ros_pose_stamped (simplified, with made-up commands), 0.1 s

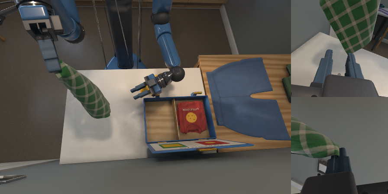R 554 -126 608, 88 20 -43, 36 31 88, 2. L 514 75 273, 34 -91 -24, -94 -34 0, 27. Base. Camera 751 64 947, -31 9 -95, 6 100 7
right_pose: {position: {x: 0.5541, y: -0.1262, z: 0.6084}, orientation: {x: 0.450, y: 0.716, z: 0.379, w: 0.376}}
right_gripper: {position: 0.0019}
left_pose: {position: {x: 0.5136, y: 0.0752, z: 0.2730}, orientation: {x: 0.645, y: -0.452, z: 0.506, w: 0.352}}
left_gripper: {position: 0.0266}
base: {forward: 0.0000, left: 0.0000, turn_left: 0.000}

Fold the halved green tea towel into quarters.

right_pose: {position: {x: 0.5504, y: -0.1249, z: 0.6099}, orientation: {x: 0.407, y: 0.741, z: 0.403, w: 0.352}}
right_gripper: {position: 0.0000}
left_pose: {position: {x: 0.5136, y: 0.0753, z: 0.2730}, orientation: {x: 0.645, y: -0.452, z: 0.506, w: 0.351}}
base: {forward: 0.0000, left: -0.0002, turn_left: 0.000}
